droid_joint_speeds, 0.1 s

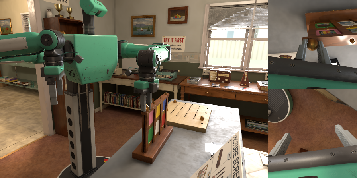R joints 102 81 -92 124 -83 97 -12, 437 -411 320, 0 0 -100, 82 -58 0, 110. L joints 90 -2 -90 65 90 -90 -111, 634 -120 251, 0 0 -100, -3 100 0, 25. Torso joints 724. Base. Camera 1106 -704 527, -66 71 -25, 73 68 1

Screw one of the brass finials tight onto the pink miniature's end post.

[0.00, 0.00, 0.00, 0.00, 0.00, 0.00, 0.00, 0.00, -0.04, -0.01, 0.07, -0.01, -0.07, -0.05, -1.96, 1.00, 0.000, 0.000, 0.000, 0.00]
